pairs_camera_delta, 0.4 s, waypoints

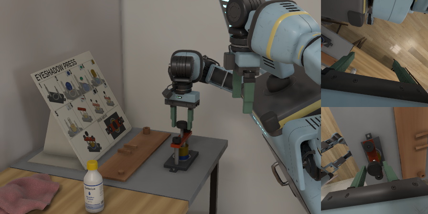R 75 61 1580, 0 95 32, -90 -13 41, 48. L 193 -16 1076, 1 95 31, 4 31 -95, 110. Base. Camera 693, -1 -95 -31

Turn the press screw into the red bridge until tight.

R: position x=+0 y=+0 z=+0 rotation rx=-0.1 ry=-0.3 rz=-0.1 grip=-12 | L: position x=+0 y=+0 z=+0 | base forward=+0 left=+0 turn_left=+0.0
